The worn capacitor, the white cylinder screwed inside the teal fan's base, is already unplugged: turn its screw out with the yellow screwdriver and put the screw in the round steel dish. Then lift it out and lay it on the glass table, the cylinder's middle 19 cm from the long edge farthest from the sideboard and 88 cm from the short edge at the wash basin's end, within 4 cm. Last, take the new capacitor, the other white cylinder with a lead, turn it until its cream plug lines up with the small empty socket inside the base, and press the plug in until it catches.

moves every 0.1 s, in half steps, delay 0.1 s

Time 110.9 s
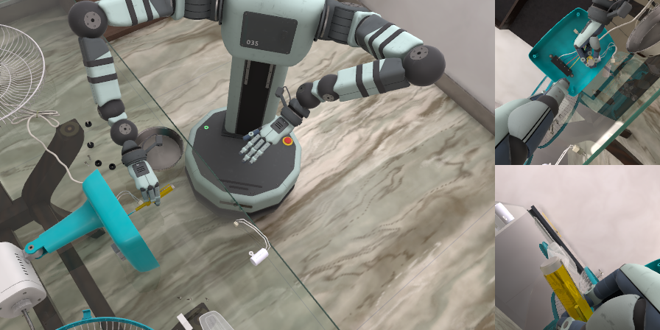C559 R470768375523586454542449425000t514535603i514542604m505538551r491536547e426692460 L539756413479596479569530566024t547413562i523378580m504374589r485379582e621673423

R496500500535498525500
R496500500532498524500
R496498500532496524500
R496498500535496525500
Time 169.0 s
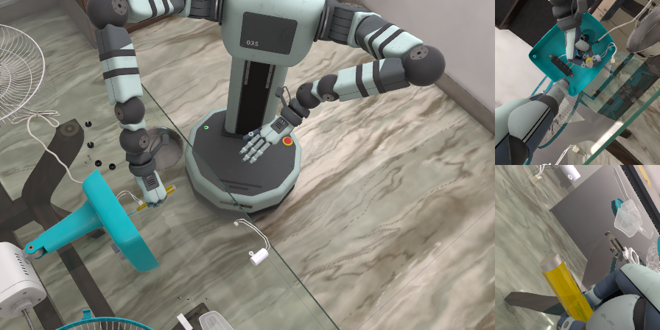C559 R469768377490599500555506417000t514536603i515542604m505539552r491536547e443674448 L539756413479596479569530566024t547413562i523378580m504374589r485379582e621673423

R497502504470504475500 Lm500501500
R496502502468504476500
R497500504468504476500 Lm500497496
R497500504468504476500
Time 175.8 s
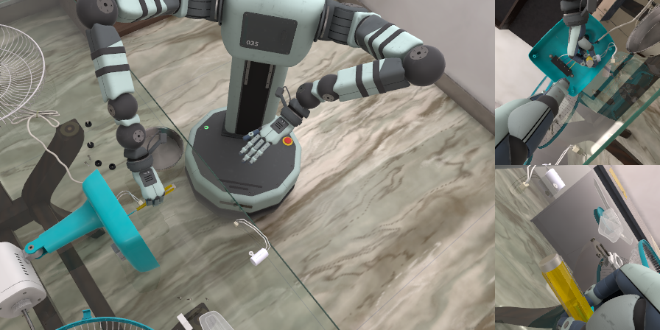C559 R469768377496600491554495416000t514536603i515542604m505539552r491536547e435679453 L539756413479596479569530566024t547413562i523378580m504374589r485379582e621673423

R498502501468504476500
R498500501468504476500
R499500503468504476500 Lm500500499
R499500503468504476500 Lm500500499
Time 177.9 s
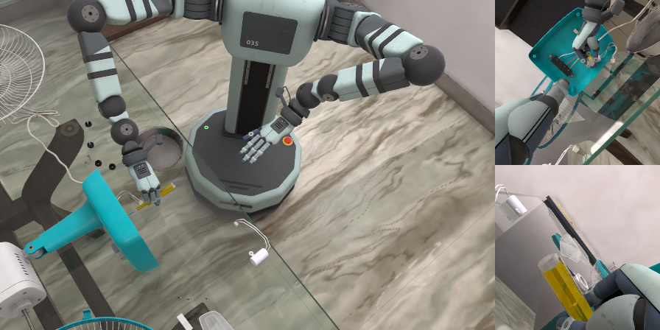C559 R470768376517591463547460421000t514535603i515542604m505539551r491536547e425691461 L539756413479596479569530566024t547413562i523378580m504374589r485379582e621673423

R496500500534496523500 Lm500501500
R496500500534496523500 Lm500497497
R496500500535496525500t503530482
R495500498535498525500
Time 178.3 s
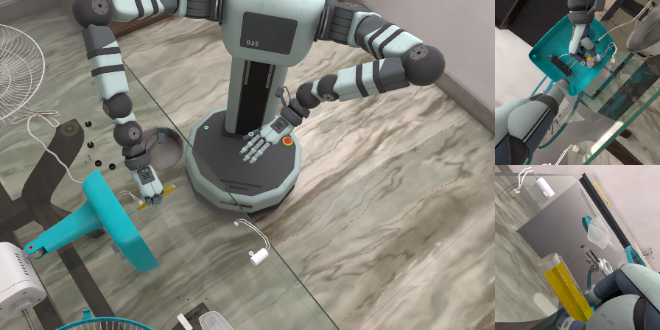C559 R469768376501599485553487417000t514535603i515542604m505539551r491536547e433681455 L539756413479596479569530566024t547413562i523378580m504375591r485379582e621673423

R496500500534498523500 Lm500500499
R494500501534498523500 Lm500500499
R494502501535496525500
R494500501535496525500 Lm500501500
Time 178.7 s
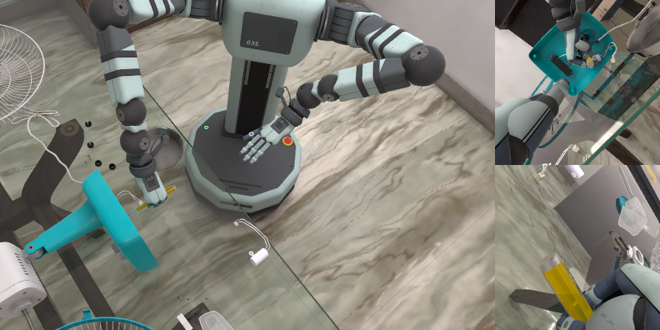C559 R469768377484598508556516418000t514535603i515542604m505539551r491536547e445674446 L539756413479596479569530566024t547413562i523378580m504374589r485379582e621673423

R494502501534498523500 Lm500497496
R494502501532498524500
R495502503533498526500
R493500504535498525500
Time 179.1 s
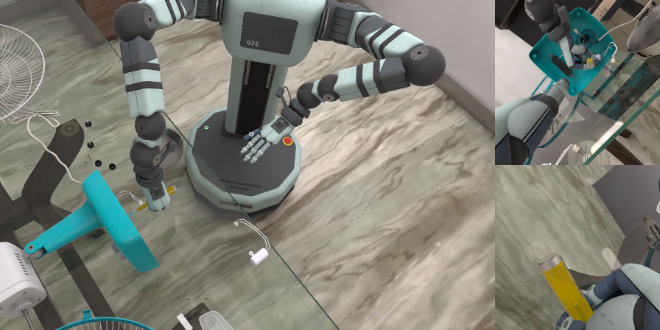C559 R468768378467589530553544427000t514535603i515542604m505539551r491536547e460673437 L539756413479596479569530566024t547413562i523378580m504375590r485379582e621673423

R492500502534498523500
R492500502532498524500
R493502504532498524500
R493502504535498525500
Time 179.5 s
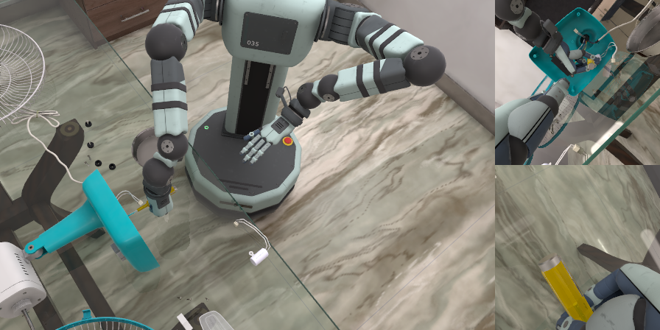C559 R467768378451573548545568442000t514535603i515542604m505539551r491536547e478680429 L539756413479596479569530566024t547413562i523378580m504374589r485379582e621673423

R492500502535496525500
R494498501532496524500
R495498503526498521500
R494498505515498513500e504550498
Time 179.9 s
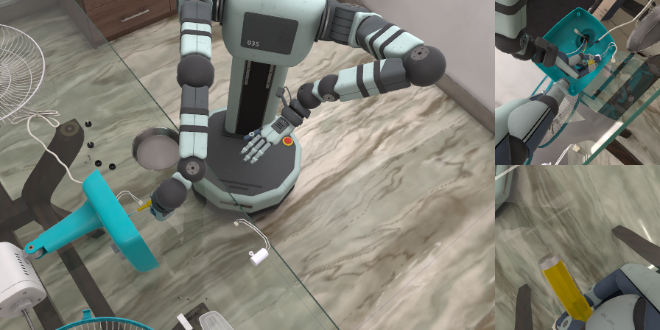C559 R466767378439550561533586462000t515535603i515542604m505539551r491536547e493699426 L540756413479595479569530566024t547413562i523378580m504374589r485379582e621673423

R492498506510500506500
R494496505504502504500
Lm500501500
R494498505t501530482 Lm500497497
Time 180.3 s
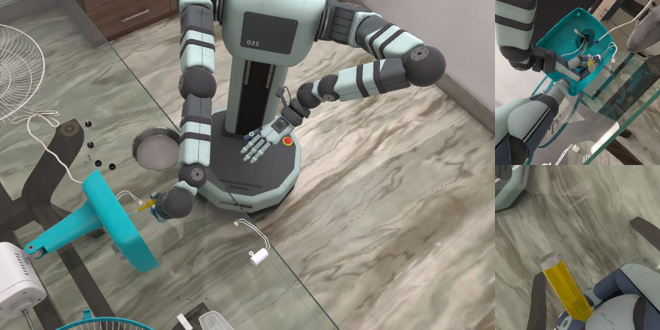C559 R466767378435541564528591469000t515535603i515542604m505539551r491536547e493707426 L539756413479595479569530566024t547413562i523378580m504374589r485379582e621673423

hold
R495498507
R496498509 Lm500500499
R497498508493502495500 Lm500500499
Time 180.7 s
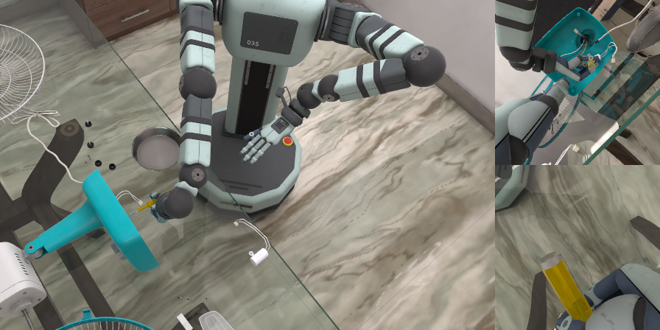C559 R466767378435541564527591469000t515535603i515542604m505539551r491536547e494707426 L539756413479596479569530566025t547413562i523378580m504372587r485379582e621673423

R496496506481504485500
R496494504472506480500 Lm500501500
R496496504469506478500 Lm500497496
R496498504468506476500
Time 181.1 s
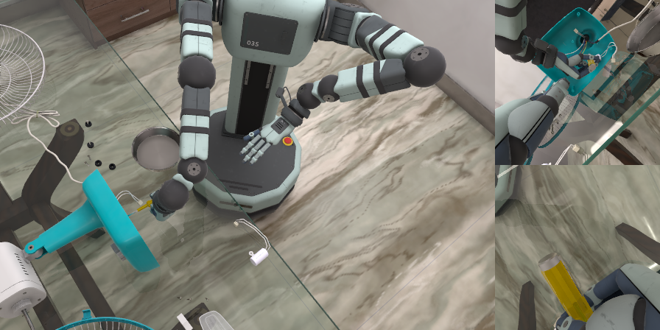C559 R466767379439551561533586461000t515535603i515542604m505539551r491536547e492694426 L539756412479596479569530566024t547413562i523378580m504374590r485379582e621673423

R497498504468504476500
R496498502468506476500
R496496500468506476500
R496498502468506476500
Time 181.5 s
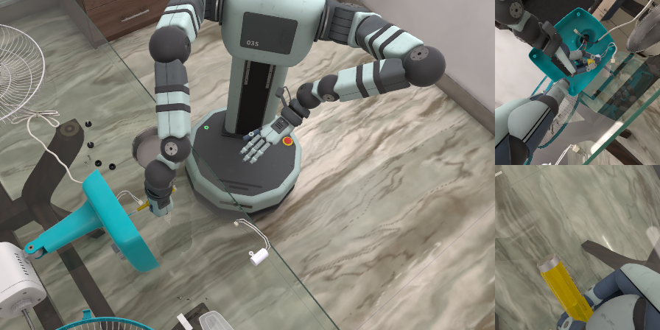C559 R467768378452575546546566440000t514536603i515542604m505539552r491536547e476678430 L539756413479596479569530566024t547413562i523378580m504374589r485379582e621673423

R496498502468506476500
R496500502467506474500
R496498502468504476500
R496500502468504476500
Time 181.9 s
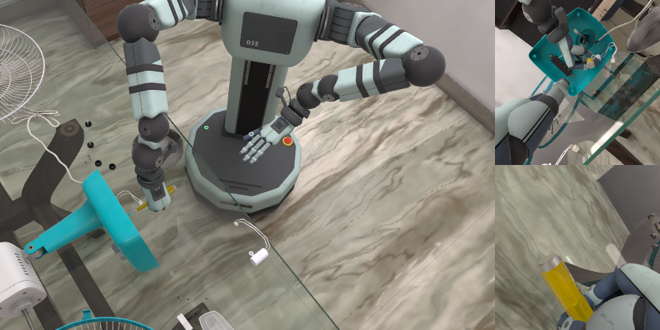C559 R468768378468591527553541426000t514536603i515542604m505539552r491536547e458672438 L539756413479596479569530566024t547413562i523378580m504374589r485379582e621673423

R496500502470504475500
R496500502470504475500
R496500502468504476500
R496500502468506476500
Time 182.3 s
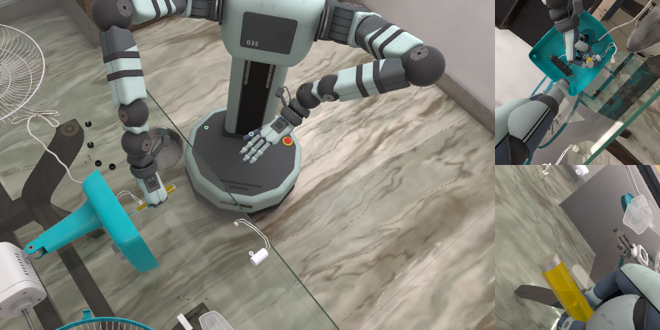C559 R469768377485599506556513418000t514536603i515542604m505539552r491536547e444674447 L539756413479596479569530566024t547413562i523378580m504374589r485379582e621673423

R497502504470506475500
R497502504470504475500 Lm500501500
R497502504468502476500 Lm500497497
R498502501469504478500
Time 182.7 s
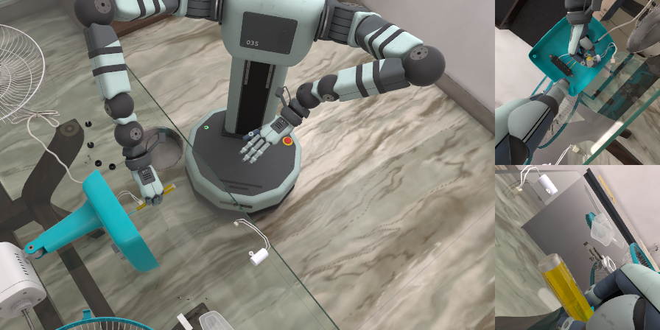C559 R469768376503598483552484416000t514536603i515542604m505539552r491536547e432681456 L539756413479596479569530566024t547413562i523378580m504374590r485379582e621673423

R499502503469504478500
R499502503468504476500 Lm500500499
R501502502468504476500t503529483 Lm500500499
R501500502468504476500
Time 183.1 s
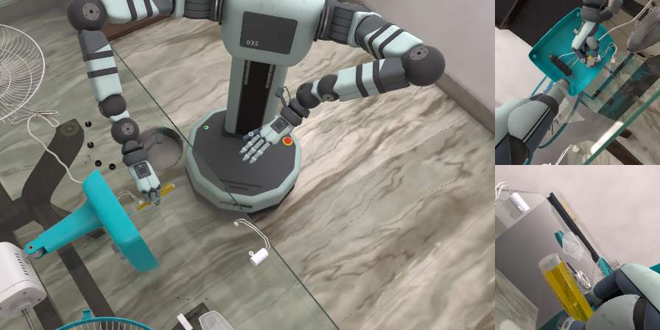C559 R470768376518590460545456422000t514536603i515542604m505539552r491536547e425691462 L539756413479596479569530566025t547413562i523378580m504372587r485379582e621673423

R501500502468502476500 Lm500501500
R502500504475502481500 Lm500497496
hold
R503498501496500497500
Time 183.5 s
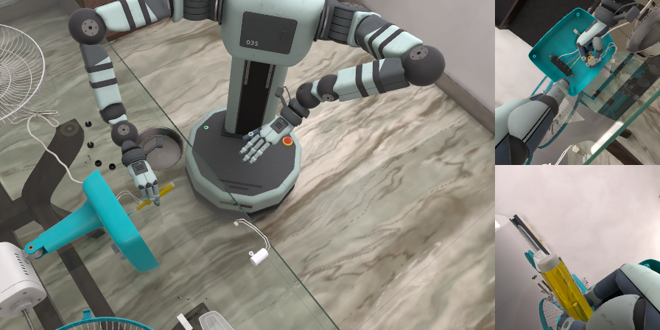C559 R470767375530575442534434432000t514536603i515542604m505539552r491536547e423702463 L539756413479596479569529566023t547413562i523378580m504376591r485379582e621673423

hold
hold
R500500500
R496500497
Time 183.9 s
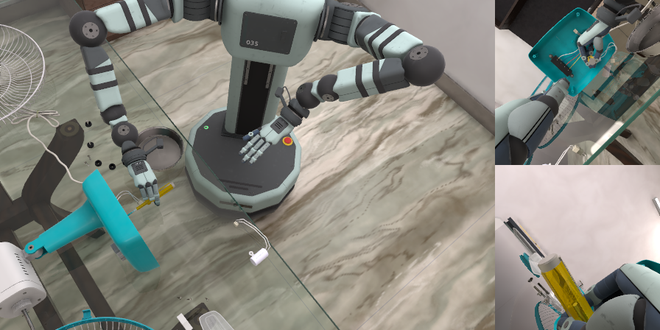C559 R470767375531574440533433434000t514536603i515542604m505539552r491536547e423703463 L539756413479596479569529566024t547413562i523378580m504374589r485379582e621673423

R494500496507498505500
R496500497519498515500
R496500497529498522500
R496500497534496523500
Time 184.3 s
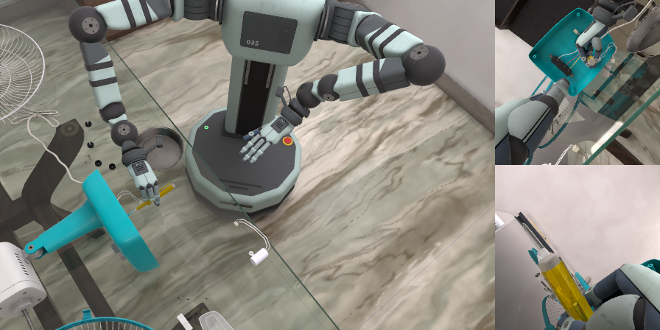C559 R470768375526581447538441429000t514536603i515542604m505539551r491536547e424700463 L539756413479596479569530566024t547413562i523378580m504374589r485379582e621673423

R495500498534496523500
R496500500534496523500
R496500500534496523500
R496500500534496523500 Lm500501500
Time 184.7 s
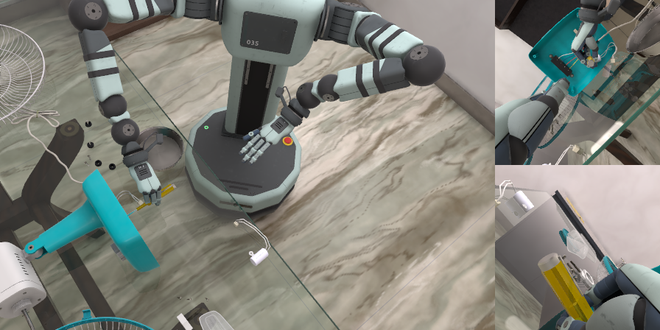C559 R470768376513594469549466419000t514535603i515542604m505539551r491536547e427688460 L539756413479596479569530566024t547413562i523378580m504374589r485379582e621673423

R496500500534498523500 Lm500497497
R496500500535498525500
R494500501533496526500
R493500499532496524500 Lm500500499
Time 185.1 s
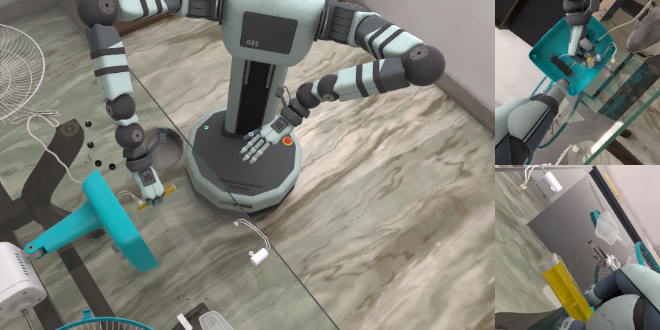C559 R469769377496600491554495416000t514535603i515542604m505539551r491536547e435678453 L539756413479596479569530566025t547413562i523378580m504372588r485379582e621673423

R496500500534498523500 Lm500500499
R496500500535498525500
R494500501535496525500 Lm500501500
R494500501534498523500 Lm500497496
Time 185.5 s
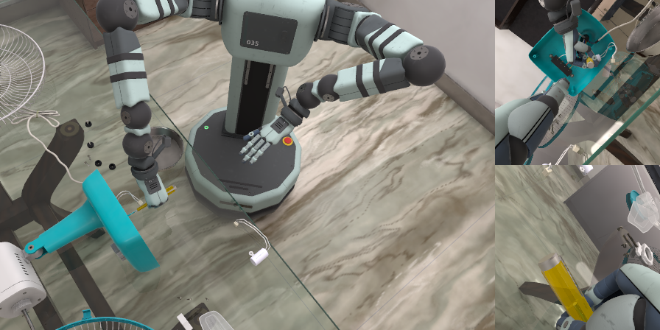C559 R468769377479597514555524420000t514535603i515542604m505539551r491536547e448672444 L539756413479596479569530566024t547413562i523378580m504374590r485379582e621673423

R494500501534498523500
R494502501532498524500
R494502501533496526500
R492500502535496525500
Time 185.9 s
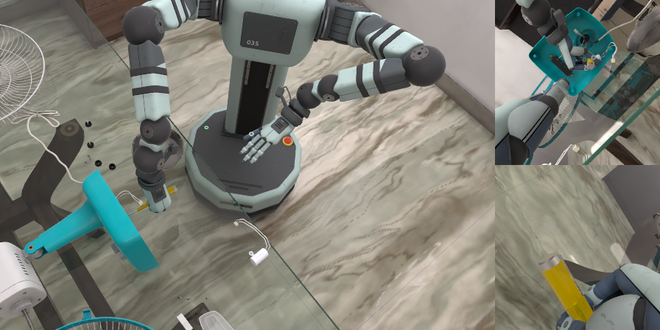C559 R468768378462586535551550430000t514535603i515542604m505539551r491536547e463673436 L539756413479596479569530566024t547413562i523378580m504374589r485379582e621673423

R492500502532498524500
R492500502532498524500
R492500502532498524500
R492500502532498524500
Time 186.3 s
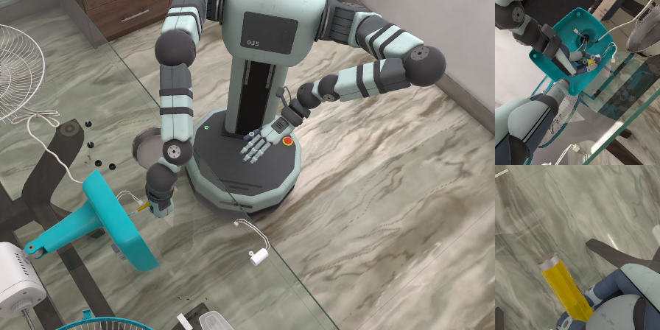C559 R467768378447568552542573447000t514535603i515542604m505539551r491536547e481681429 L539756413479596479569530566024t547413562i523378580m504374589r485379582e621673423

R492500502532498524500
R492498502532498524500
R495498503525496519500
R494498505512498510500
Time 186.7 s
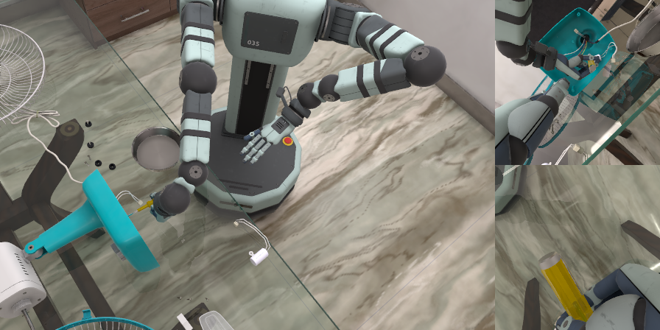C559 R466767378436544563529590466000t515536603i515542604m505539551r491536547e493702426 L540756413479595479569530566024t547413562i523378580m504374589r485379582e621673423

Lm500501500
R494496505501502502500 Lm500497497
R494496505
hold
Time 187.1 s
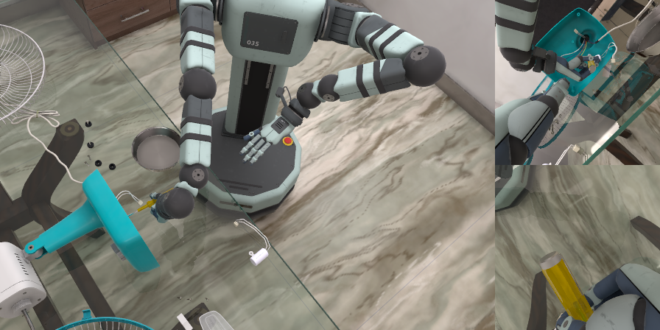C559 R466767378435541564527591470000t515536603i515542604m505539551r491536547e493708426 L539756413479595479569530566024t547413562i523378580m504374589r485379582e621673423

Lm500500499
R500498509t501528484i505477486 L506496495500498500500m500500499
R508496516t501527485i504478487 L521488483498496501500
R517494521499502498500t501526486 L538480472496492502500m500501500
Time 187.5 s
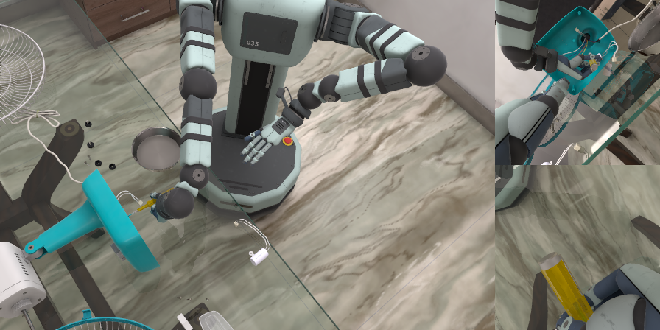C559 R466767379435540564527591470000t514536603i514542604m505539551r491536547e494707426 L540755411479596479569530566024t547413562i523378580m504374590r485379582e622673423

R522492522496502497500i504479488 L553476463496488502500m500497496
R521490521491502496500t502525486 L560474454497488504500
R521486519487502491500t503525487 L561472452497488504500
R521484521480502487500 L561470452495486503500
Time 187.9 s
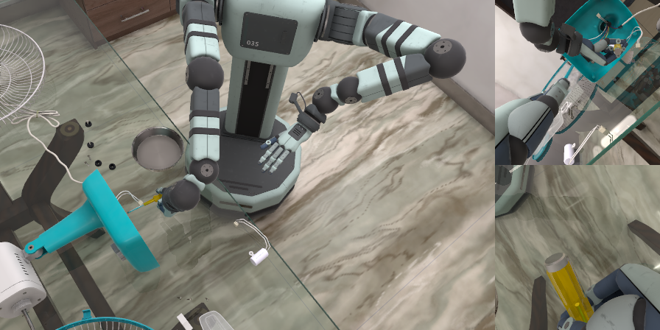C559 R471766382437545563529589466000t513536603i515542604m505539552r491536547e498697426 L552751403479595476563532571024t547413562i523378580m504374590r485379582e636674432

R523480524476502483500t503524488i504480489 L561470452495486503500
R529478526472500480500 L561472452496486502500
R533476526470500479500 L561472452496486502500
R535482521470500479500t502524487e439432530 L559472453496486502500
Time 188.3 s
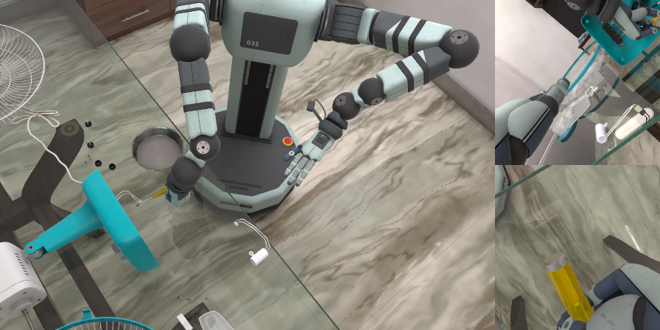C559 R477763387443563553539578450000t513536603i514543604m505539552r491536547e489677430 L565745392479593471554536576024t547413562i523378580m504374589r485379582e649677443

R538492510471502478500 L557472454496488502500
R541502502471502478500 L551476459496488502500e525522528
R544508494470502479500 L538480468496490502500
R545510491470502479500 L524488481498494501500
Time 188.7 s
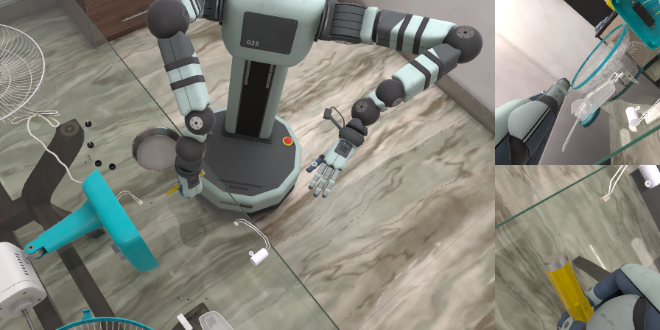C559 R486762388454581538549558435000t513536603i514543604m505539552r491536547e477666436 L577740382480592467547539580024t547413562i523378580m504374589r485379582e656681451

R545512491472500480500
R545512491472500480500 Lm500501500
R545514491470502479500 Lm500497496
R545514491470502479500 L498498501m500497496
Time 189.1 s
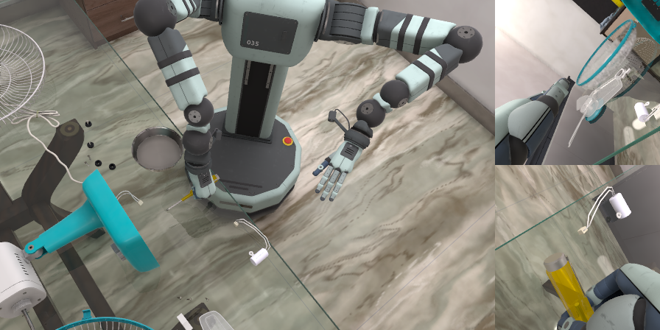C559 R497765384467592520555536425000t513536603i514543604m505539552r491536547e470665437 L579739380480592466545539580024t547413562i523378580m504375591r485379582e657682453

R545512491471500478500
R543512492472500480500
R539512494473502482500 L499498503
R531516496478502487500
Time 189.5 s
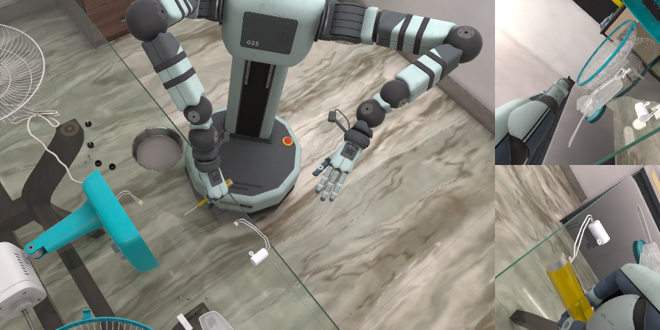C559 R507769382481598500558511419000t513536603i514543604m505539552r491536547e465668437 L579739380481592466545539580024t547413562i523378580m504374589r485379582e657682453

R519524497487500491500
R506532499493500495500
R500536500
R499528503
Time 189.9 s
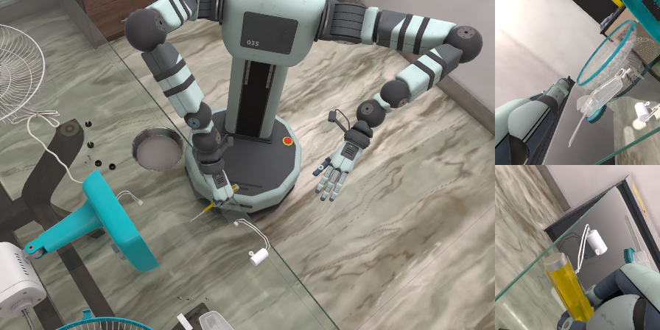C559 R511774381487599491558500418000t513536603i514543604m505539552r491536547e464674435 L579739380481592466545539580024t547413562i523378580m504374589r485379582e657682453

R499512503
R499502503
hold
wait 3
R496498502 L496498504
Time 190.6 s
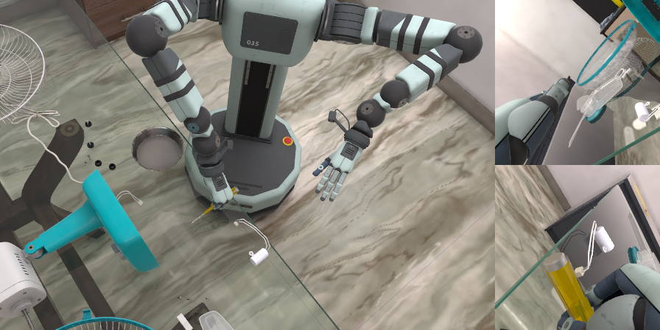C559 R511777381487599491558500418000t513536603i514543604m505539552r491536547e465676434 L579739380480592466545539580024t547413562i523378580m504374589r485379582e657682453

hold
R496498502
L498498501
hold
Lm500501500
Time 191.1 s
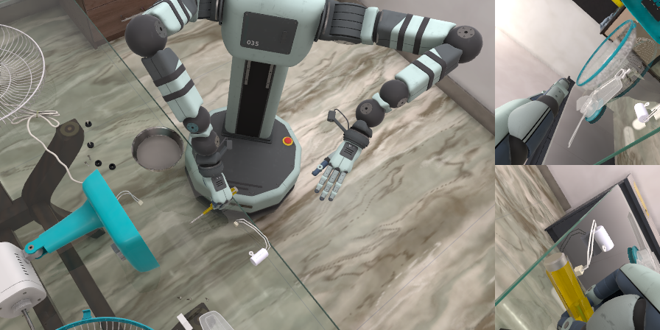C559 R511777381487599491558500418000t513536603i514543604m505539552r491536547e465676434 L579738380481592466545539580024t547413562i523378580m504374589r485379582e657682453

R498502501503500496500 Lm500497497
R496506502505500493500
R496506502
R496504502 Lm500500499
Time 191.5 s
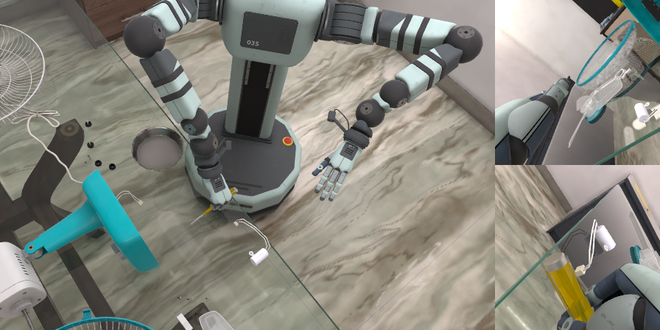C559 R510778381490599493558500418000t513536603i514543604m505539552r491536547e464677434 L579738380480592466545539580025t547413562i523378580m504372588r485379582e657682453

R499504503 Lm500500499
hold
R501502502 Lm500501500
R498502501 Lm500497496
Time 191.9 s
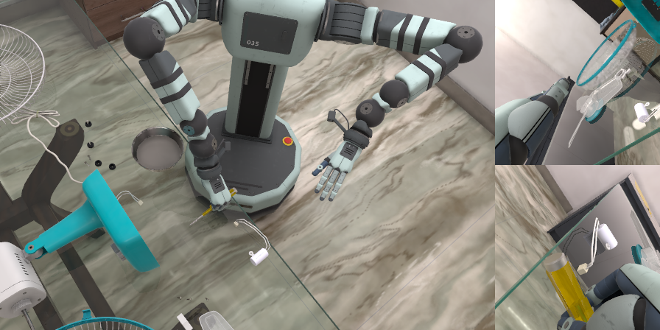C559 R510779381490599493558500418000t513536603i514543604m505539552r491536547e463678434 L579738380481592466545539580024t547413562i523378580m504375590r485379582e657682453

R498502501
R499498503t503523488
hold
hold
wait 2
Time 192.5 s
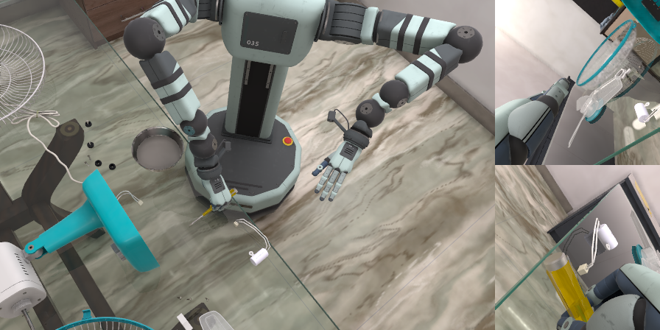C559 R511779381490599493558500418000t514536603i514543604m505539552r491536547e463678433 L579738380481592466545539580024t547413562i523378580m504374589r485379582e657682453

hold
R498498501t501512495i502489495
Rt499500500i500499500m500500501
R498496501t500499500i500501500m500500501
Rm500501500
Rt500500499i500500499m500500499
R499498503t500499500i500501500m500499500
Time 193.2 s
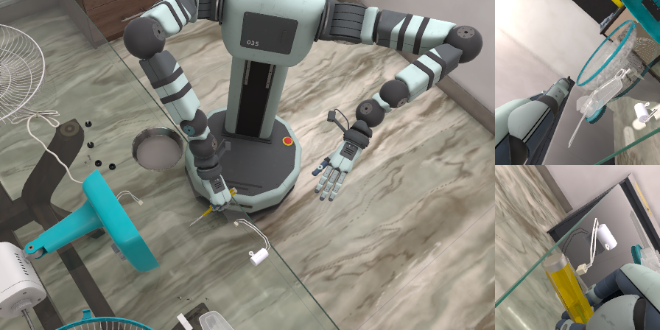C559 R510779380490599493558500418000t513533603i514545604m505539552r491536547e463678433 L579738380481592466545539580024t547413562i523378580m504374589r485379582e657682453

Rt500498500i499503500m500499501 Lm500501500
Rt500498500 Lm500497497
Ri499503500
hold
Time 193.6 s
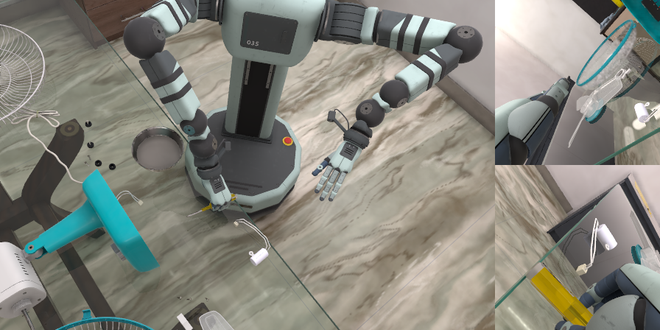C559 R510779380490599493558500418000t513531603i514547604m506538553r491536547e463678434 L579738380481592466545539580024t547413562i523378580m504375591r485379582e657682453

Rt500499500i500501500 Lm500500499
Rt500499500i500501500r500500501 Lm500500499
Rt500495501i500504501m500499504r500499504
Ri499505501m500499503 Lm500501500
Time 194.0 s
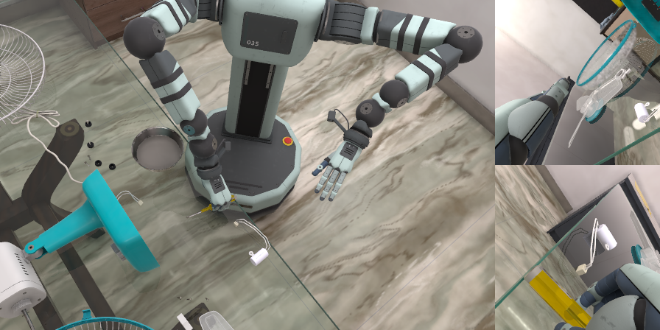C559 R510779380490599493558500418001t513530603i513549604m505538553r491536547e463678434 L579738380481592466545539580024t547413562i523378580m504374589r485379582e657682453

Rt499495501m500500505r500499505 Lm500497496
Rm500500502r500499504
Rt500496500i500503500m500498504r500499504
Rm500499504
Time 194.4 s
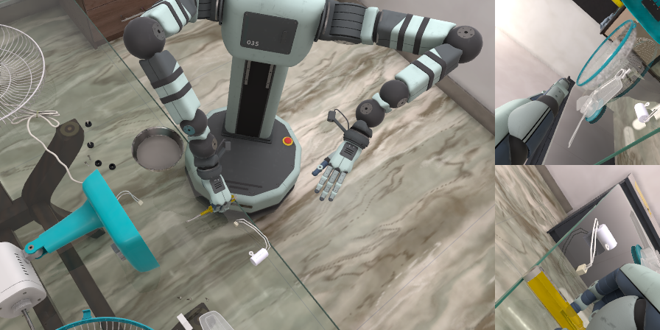C559 R510779380490599493558500418009t513525604i513554605m506537557r491534553e463678434 L579738380481592466545539580024t547413562i523378580m504375590r485379582e657682453

Rt500498500m500500504
Ri500501500m500500502
Rt500498500i500502500m500500501
hold
R499498503t500496500i500504500
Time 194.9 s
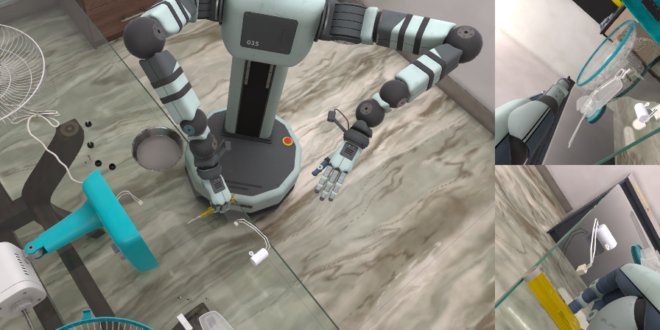C559 R510779380490599493558500418012t513522604i513557605m506536562r491534555e463678434 L579738380481592466545539580024t547413562i523378580m504374589r485379582e657682453

Rt500497500
hold
hold
hold
R498476501t500498500i500501500 Lm500501500
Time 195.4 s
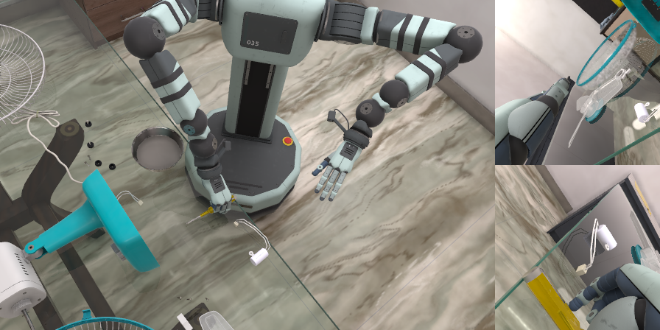C559 R511779381490599493558500418018t513518604i513561605m506536562r491534555e463678434 L579738380481592466545539580024t547413562i523378580m504374589r485379582e657682453

R496456502t500502500i500498500 Lm500497496
R487444502497500504500t500505500i500495500 Lm500497496
R476446501491502509500t500505500
R459460498483506515500t500504500i500495500
